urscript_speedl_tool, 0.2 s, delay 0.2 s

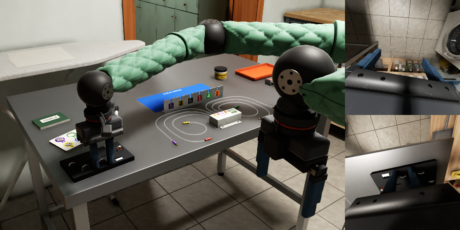R -186 518 784, 0 100 0, -80 0 -60, 30. L 195 379 488, 0 100 0, 41 0 -91, 110. Camera 546, 0 44 90, 100 0 0

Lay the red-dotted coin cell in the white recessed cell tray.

speedl(in_tool([-0.003, -0.001, 0.001, 0.00, 0.00, 0.00]), a=5) # right
rq_move(218) # right
speedl(in_tool([0.002, 0.000, -0.002, 0.00, 0.00, 0.00]), a=5) # left
rq_move(0) # left
